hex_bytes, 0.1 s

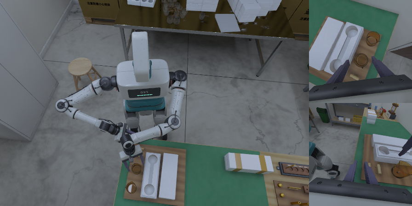R -116 1279 466, 76 64 -9, -11 0 -99, 29. L -117 1250 272, 14 94 -31, -92 0 -40, 88. Base. Camera 1359, 0 86 51, 100 0 0

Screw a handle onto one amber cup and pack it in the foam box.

800800800800800800C6F7E78008787E47F680C500800800800
